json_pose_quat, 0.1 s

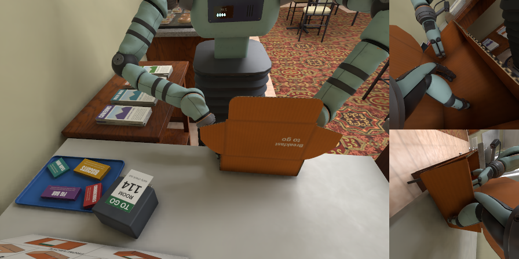R 433 -48 803, 46 -4 -89, 11 99 1, 4, tips 10 35 104, 17 51 103, 4 52 103. L 423 108 795, 0 -1 -100, -16 99 -1, 60, tips 13 -2 105, 17 -75 106, 3 -74 105. Base. Camera 894 -72 1324, -75 -9 -66, -8 100 -6
{"right": {"position": [0.433, -0.048, 0.803], "rotation": [0.239, 0.056, 0.969, -0.009], "gripper": 0.004, "thumb": [0.010, 0.035, 0.104], "index": [0.017, 0.051, 0.103], "middle": [0.004, 0.052, 0.103]}, "left": {"position": [0.423, 0.108, 0.795], "rotation": [0.000, -0.083, 0.997, -0.003], "gripper": 0.060, "thumb": [0.013, -0.002, 0.105], "index": [0.017, -0.075, 0.106], "middle": [0.003, -0.074, 0.105]}, "base": [0.000, 0.000, 0.000]}

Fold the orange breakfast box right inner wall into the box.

{"right": {"position": [0.437, -0.048, 0.801], "rotation": [0.239, 0.056, 0.969, -0.008], "gripper": 0.000, "thumb": [0.017, 0.066, 0.086], "index": [0.017, 0.043, 0.099], "middle": [0.004, 0.049, 0.101]}, "left": {"position": [0.426, 0.109, 0.793], "gripper": 0.063, "thumb": [0.013, -0.001, 0.105], "index": [0.018, -0.077, 0.105], "middle": [0.004, -0.077, 0.106]}}
